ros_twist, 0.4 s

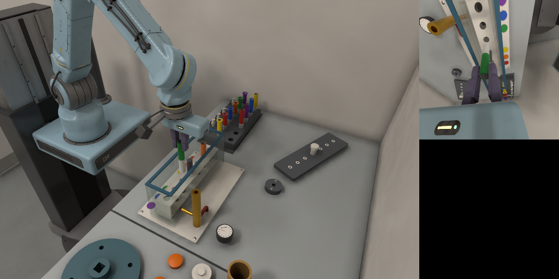R 523 -86 1016, 0 0 -100, -100 1 0, 14. Camera 857 -538 1464, -38 69 -62, 88 48 0

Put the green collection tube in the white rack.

twist: {linear: {x: -0.002, y: -0.007, z: -0.064}, angular: {x: 0.00, y: 0.01, z: 0.00}}
gripper: {position: 0.010}
